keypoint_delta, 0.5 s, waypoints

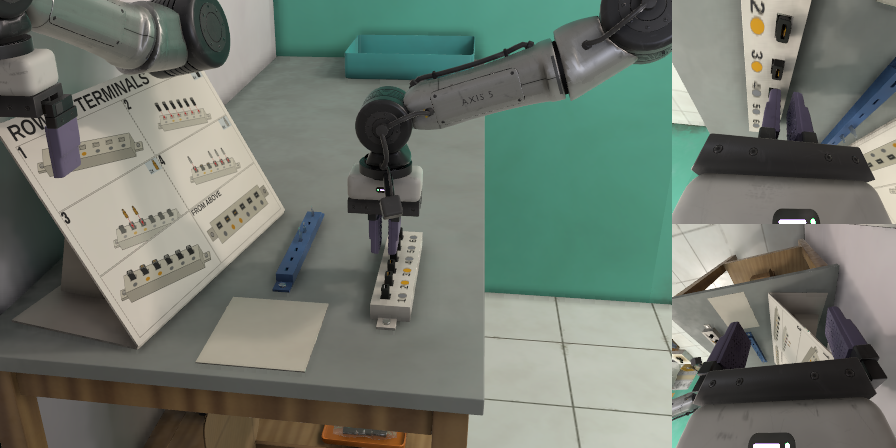R -321 254 714, 0 100 0, -99 0 17, 94. L 57 469 947, 0 100 0, -98 0 17, 12. Camera 519, -1 42 91, 100 2 0

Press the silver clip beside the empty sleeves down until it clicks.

R500500500 L501504500500500501500500501
